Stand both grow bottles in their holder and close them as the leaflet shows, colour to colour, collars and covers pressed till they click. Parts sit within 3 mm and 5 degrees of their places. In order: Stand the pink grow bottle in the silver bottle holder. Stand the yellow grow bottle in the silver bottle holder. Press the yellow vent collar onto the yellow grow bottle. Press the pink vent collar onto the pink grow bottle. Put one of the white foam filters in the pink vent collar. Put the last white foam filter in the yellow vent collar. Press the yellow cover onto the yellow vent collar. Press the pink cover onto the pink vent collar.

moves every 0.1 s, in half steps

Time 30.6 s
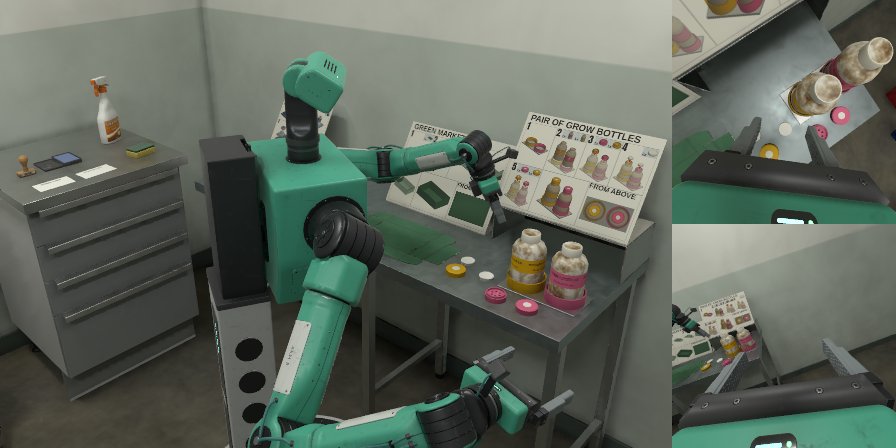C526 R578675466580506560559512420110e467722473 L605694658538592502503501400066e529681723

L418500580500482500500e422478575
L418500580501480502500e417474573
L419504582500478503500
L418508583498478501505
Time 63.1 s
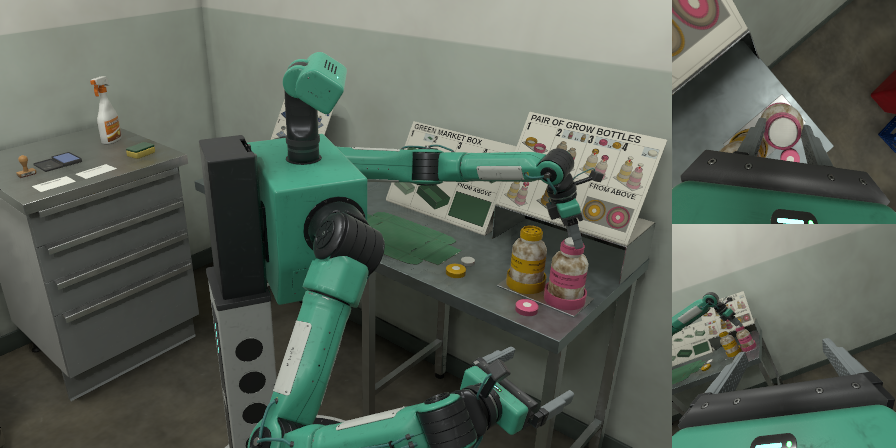C526 R578676466580506560559512420110e467722473 L648697620535593497492500400053e558666679

hold
hold
hold
L486486509
L472476520
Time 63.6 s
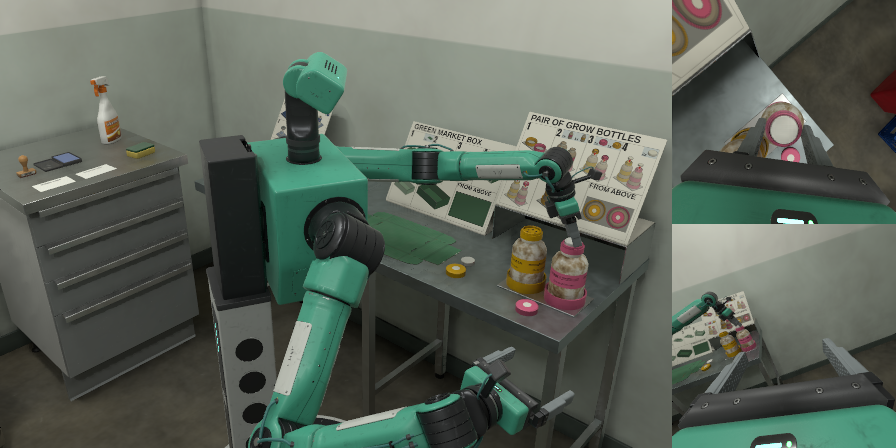C526 R578676466580506560559512420110e467722473 L647695621536593497492500400053e558666680

L451472538
L434474552498498501503
L424482562
L422490566501496502503e461522576
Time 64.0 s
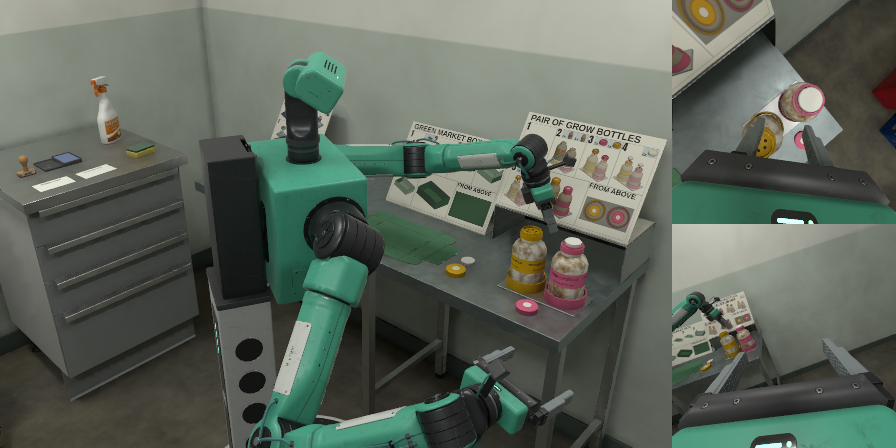C526 R578675466580506560559512420110e467722473 L633690633536593497493500400059e552667695

L421500567500494503500
L421508567500494503500
L422518569500496503500
L425526566500496503500
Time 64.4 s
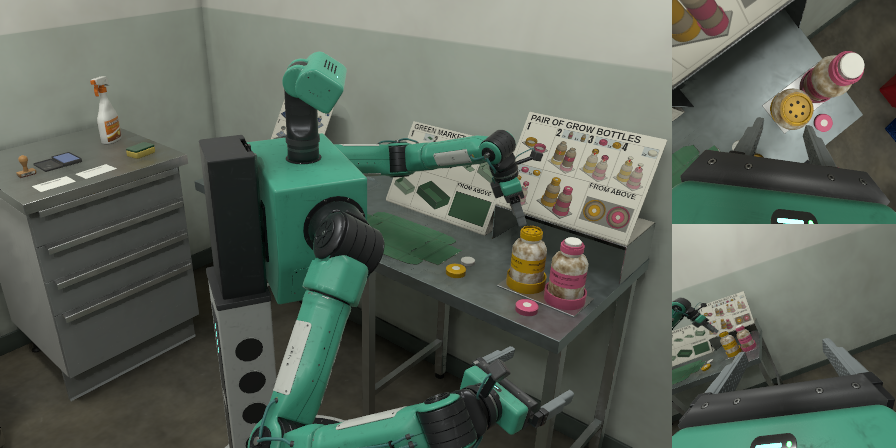C526 R578675466580506560559512420110e467722473 L616693647535594498497500400059e541673712

L428536567500494503500
L431544564500494503504
L435554563500494503500
L440562559501494502497
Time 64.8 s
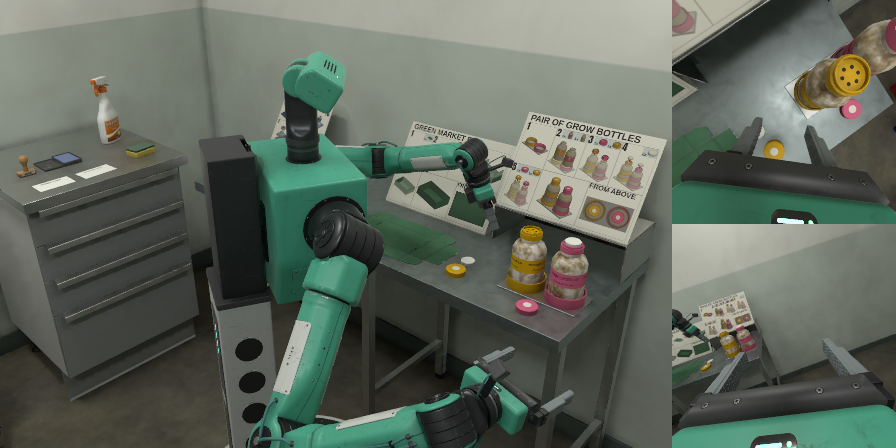C526 R578675466580506560559512420110e467722473 L602704661534594500501500400063e527679726

L446568554501494502500
L451574551
L459580544498496501500
L466582538498496501500
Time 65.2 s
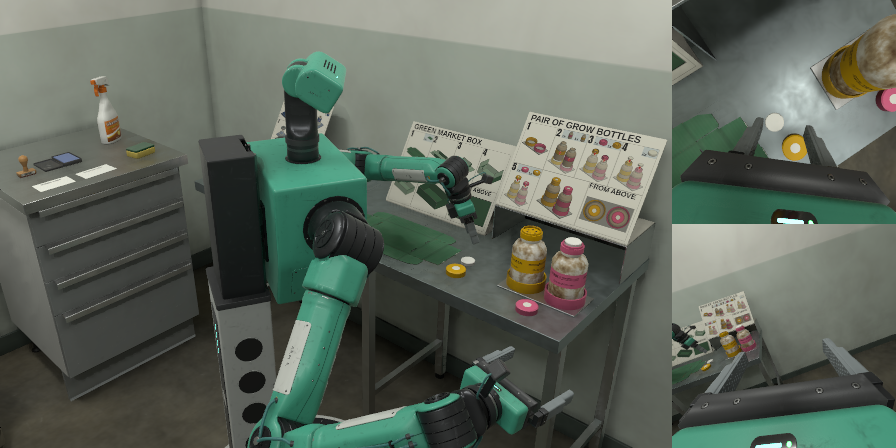C526 R578675466580506560559512420110e467722473 L593720671534594501505500400060e512686735

L479572525
L490554513
L497528505
hold
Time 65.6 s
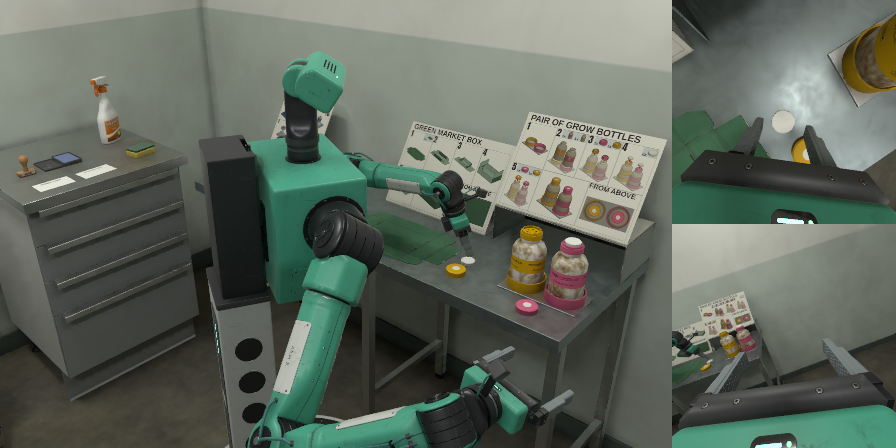C526 R578675466580506560559512420110e467722473 L591730674533594501505500400060e505691736

hold
L498498501
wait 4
L499498498
hold
hold
hold
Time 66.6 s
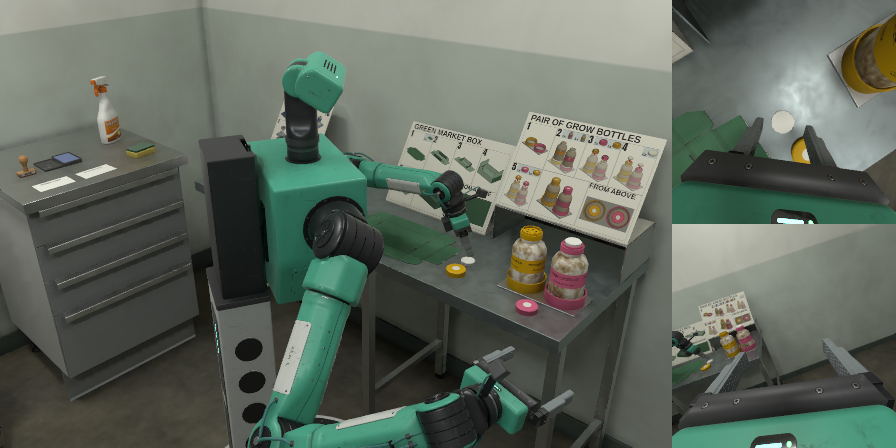C526 R578675466580506560559512420110e467722473 L591730674533594501505500400060e506691736

L503510500
L506524501
L508534501
L508534501
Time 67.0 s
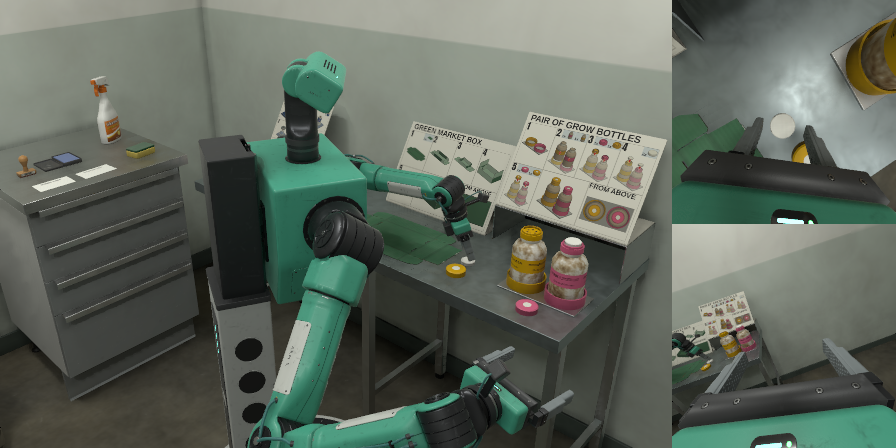C526 R578675466580506560559512420110e467722473 L593735674533594502505500400060e506692735

L504528499
L500518500
L498508501
hold
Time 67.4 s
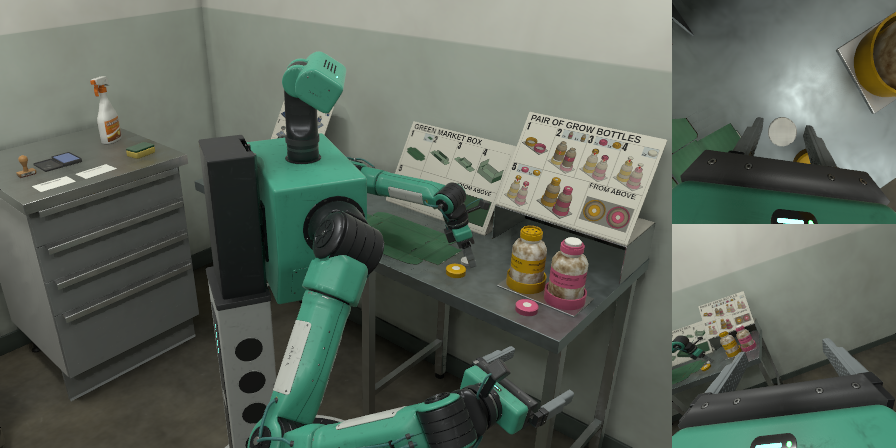C526 R578675466580506560559512420110e467722473 L594740674533594501505500400060e506694734

hold
L498498501500498500477
hold
hold
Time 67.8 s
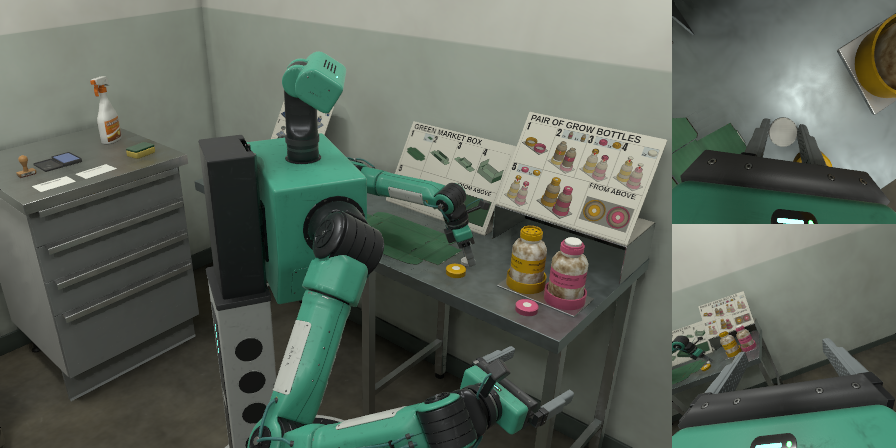C526 R578675466580506560559512420110e467722473 L594740674533594502506500400041e506694734

L497500500
hold
L498498501500500500495
L498498501
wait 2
L502480496
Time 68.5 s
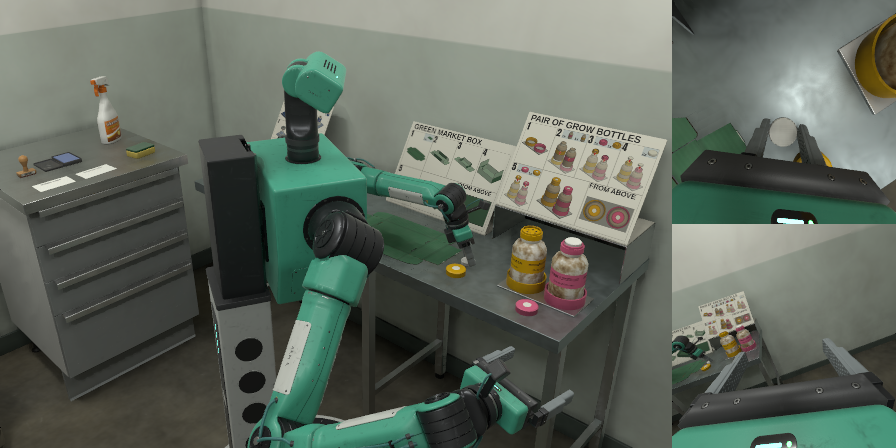C526 R578675466580506560559512420110e467722473 L594739674533594502506500400041e506694734

L507460489
L516436479500502500500
L527418467500504500500
L534406459500504500500
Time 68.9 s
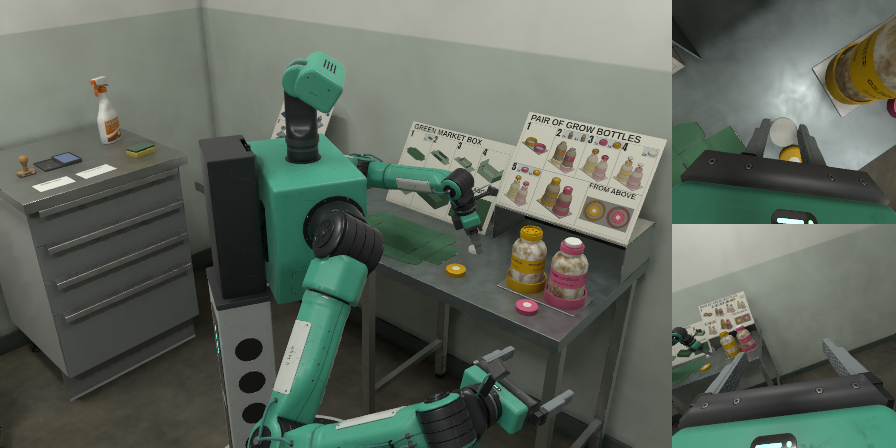C526 R578675466580506560559512420110e467722473 L599724668533594501504500400041e513690732

L536406455500504500500
L537406454
L539406453502504499500
L539410450
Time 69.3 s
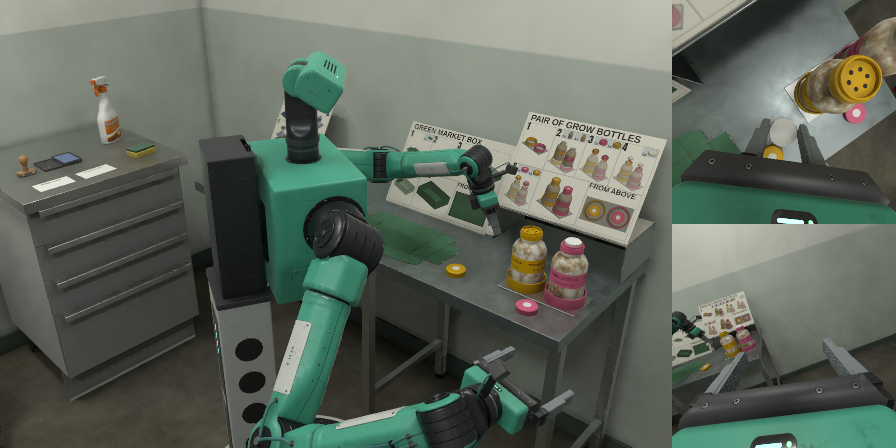C526 R578675466580506560559512420110e467722473 L607704657533594501501500400041e528682724

L543416449499504498500
L549434449
L548454451
L540476460
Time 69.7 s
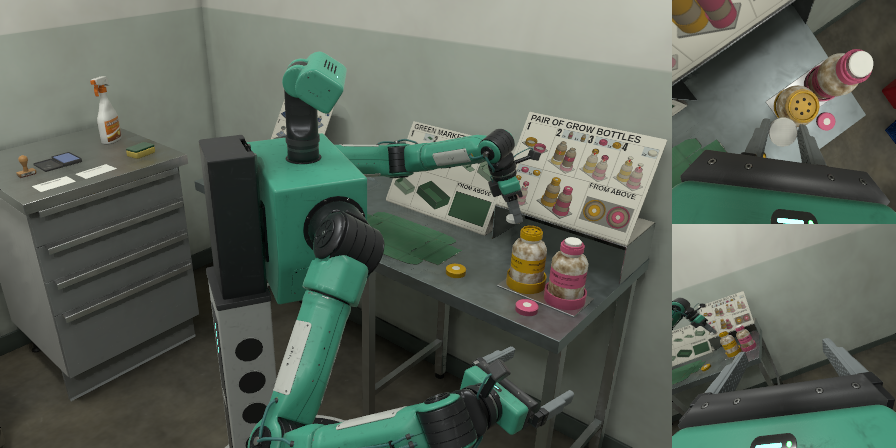C526 R578675466580506560559512420110e467722473 L618692646533594500500500400041e541674713

L530494473
L515500487
hold
hold
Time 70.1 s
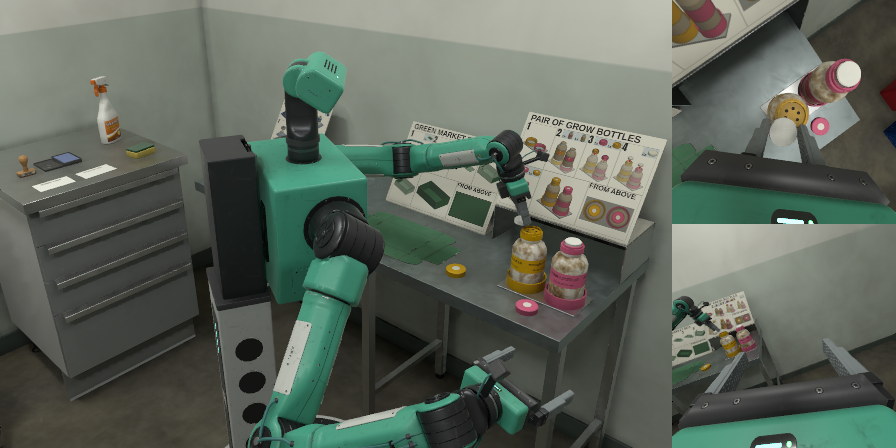C526 R578675466580506560559512420110e467722473 L621692643534594500500500400041e544672708

hold
hold
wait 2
L507498496
L518498490
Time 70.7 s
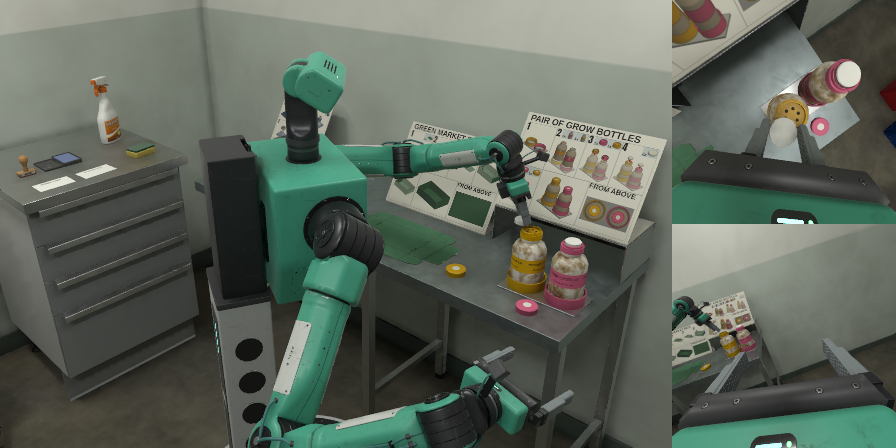C526 R578675466580506560559512420110e467722473 L622692643534594500500500400041e545672708

L521500488
L520502489
L513504494
L507504496
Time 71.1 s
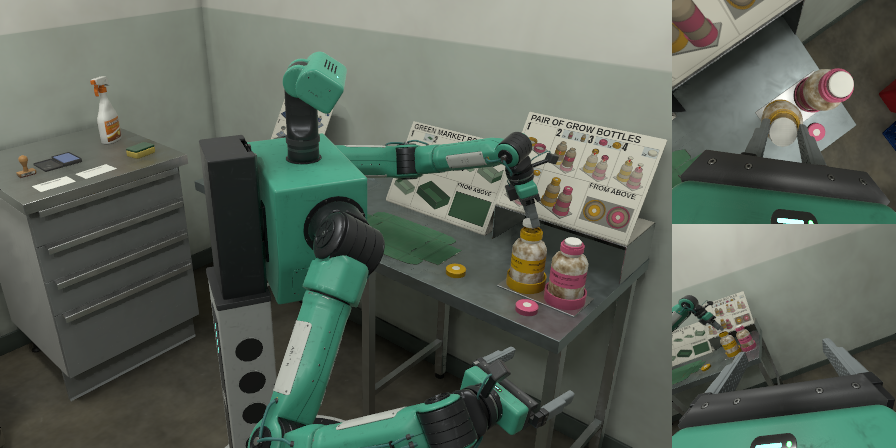C526 R578675466580506560559512420110e467722473 L627693640534594500500500400041e547672704

L504506499
L500508500
L497510500
L497510500
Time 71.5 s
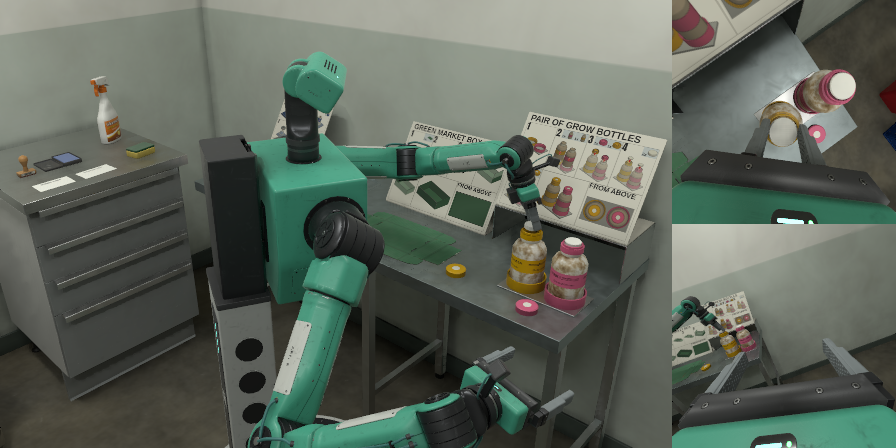C526 R578675466580506560559512420110e467722473 L627695640534594500500500400041e547672703

L498510501
L497508503
L497504503
L497500500500502500514
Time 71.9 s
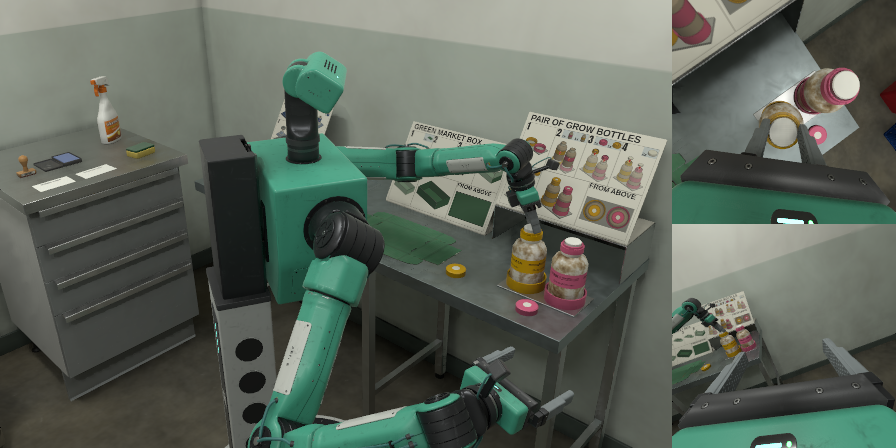C526 R578675466580506560559512420110e467722473 L627697640534594500500500400041e547673704

L497500500500500500512
L497498503500500500500
hold
hold
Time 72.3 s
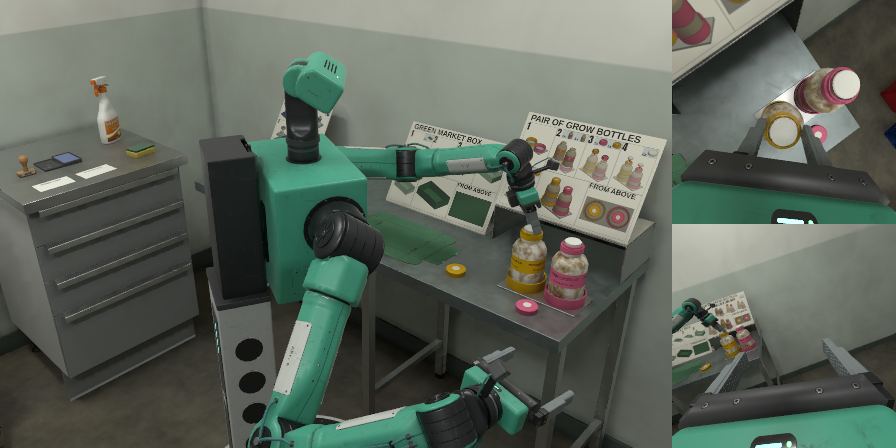C526 R578675466580506560559512420110e467722473 L627697640534594500500500400053e547673704

hold
hold
hold
L486492501
L470488504500500500505
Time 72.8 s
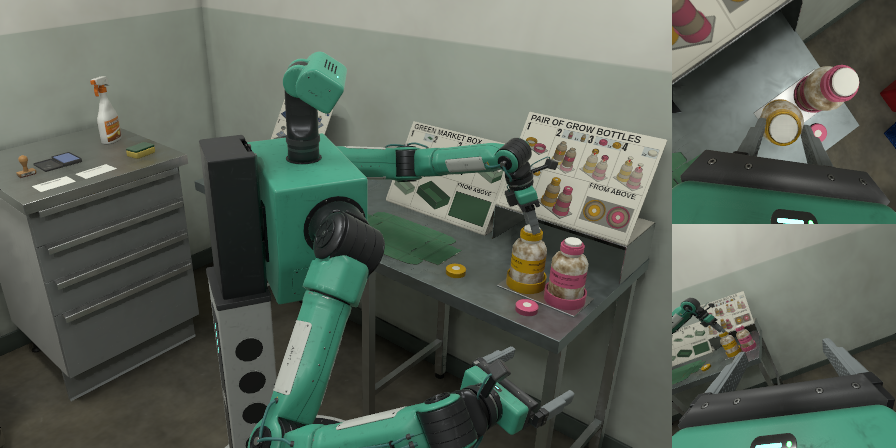C526 R578675466580506560559512420110e467722473 L625696640534594500499500400053e546673704

L445498514
L424514524500498500516
L413532533
L410544535500498503506
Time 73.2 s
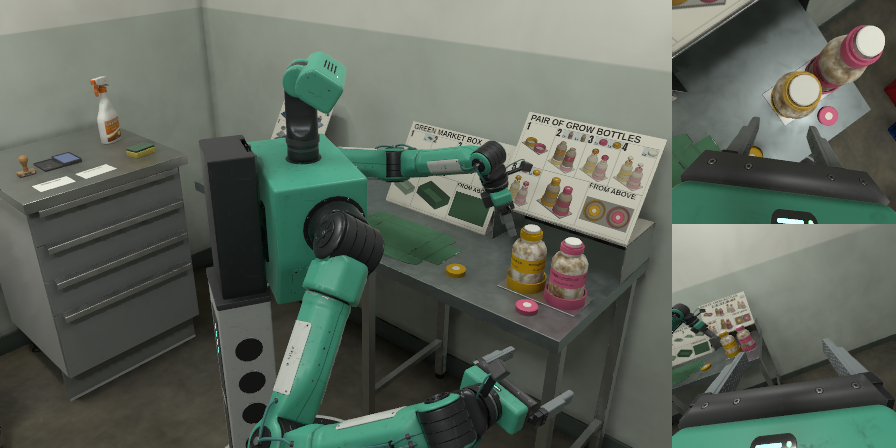C526 R578675466580506560559512420110e467722473 L609700646534594500500500400076e539678714

L413552535500496503500
L418558536
L421566536
L424570536500498503500
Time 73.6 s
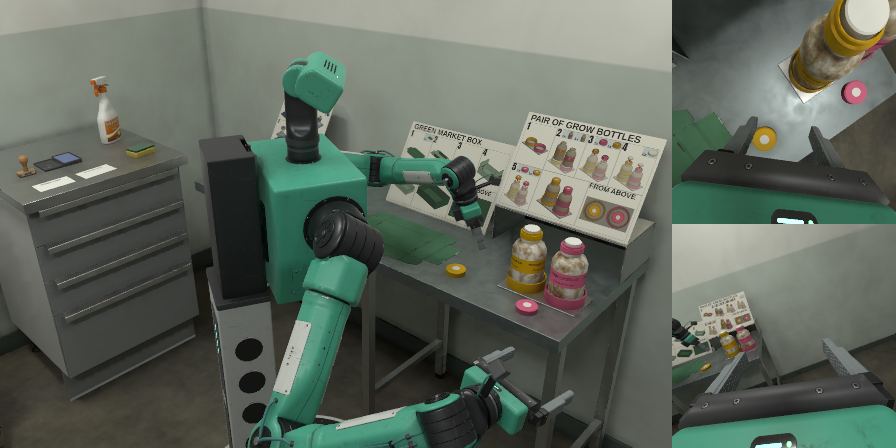C526 R578675466580506560559512420110e467722473 L592714653533594501502500400076e525686725

L428572535500496503500
L437572531
L454564522
L469552515
